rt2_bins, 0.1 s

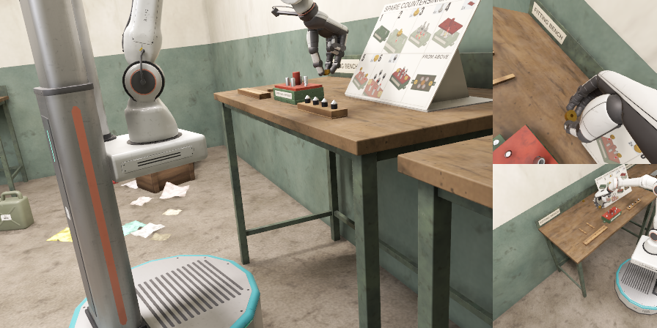R 640 -166 947, 3 0 -100, 100 3 3, 20, tips 22 42 177, 34 84 178, 9 82 178, -14 60 79, -31 59 72. Base. Camera -375 -1227 1058, 50 82 -28, 83 -55 -11

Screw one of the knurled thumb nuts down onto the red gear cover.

0 111 121 133 127 129 131 246 128 128 128 128 128 128 128 128 128 128 128 128 128 128 128 128 128 128
